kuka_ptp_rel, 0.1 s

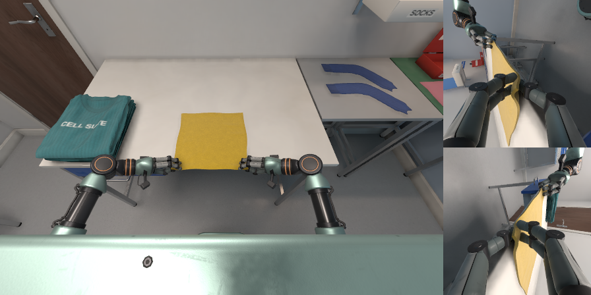R joints -11 12 109 73 -78 -75, 408 -83 808, 21 87 -44, 10 43 90, 0, tips 0 -7 143, 12 7 145, -12 8 145. L joints -13 31 105 93 -71 -81, 407 173 809, 22 -87 -43, -10 42 -90, 0, tips 0 7 143, 12 -8 145, -12 -9 146. Torso joints 662. Base. Head 0 58. Camera 121 0 1409, 53 0 -85, 0 -100 0

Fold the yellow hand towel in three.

R: PTP_REL {A1 -0.06, A2 0.10, A3 0.16, A4 0.14, A5 0.23, A6 0.83}
L: PTP_REL {A1 0.08, A2 0.05, A3 0.13, A4 -0.16, A5 -0.15, A6 1.04}
